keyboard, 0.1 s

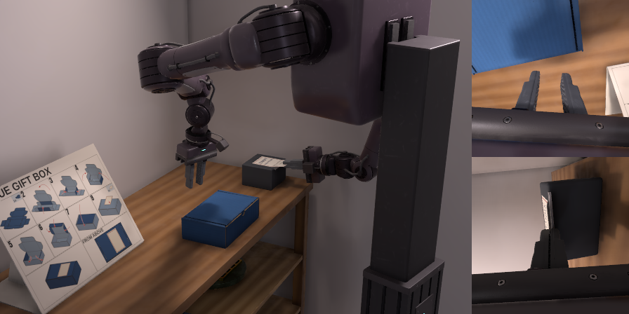R 169 760 1997, -84 17 52, 15 99 -9, 0. L -115 688 1668, -10 99 10, -70 0 -71, 26. Base. Camera 1642, 0 35 94, 100 0 0

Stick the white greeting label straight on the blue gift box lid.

R> a1 s1
